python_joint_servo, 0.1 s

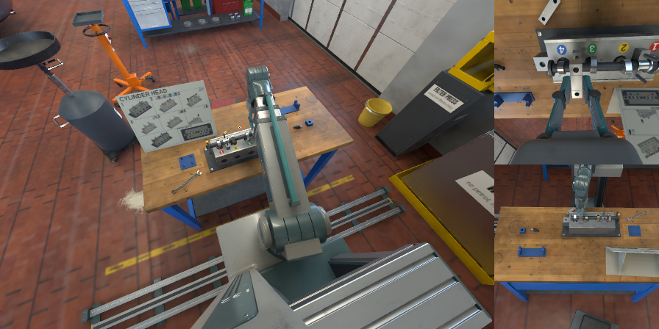R joints 9 104 26 26 0 -104 -10, 541 -79 192, 0 0 -100, -1 100 0, 20. Torso joints 654. Base. Head -20 60. Camera 18 147 777, 47 -17 -87, -34 -94 0
arm.servo_j([0.160, 1.819, 0.026, 0.026, -0.001, -1.817, -0.175])
arm.gripper.move(0.020)
torso.move(0.654)
base.move(0.000, 0.000, 0.000)
head.move(-0.348, 1.046)

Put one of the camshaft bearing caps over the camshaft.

arm.servo_j([0.160, 1.813, 0.026, 0.026, -0.001, -1.811, -0.174])
arm.gripper.move(0.010)
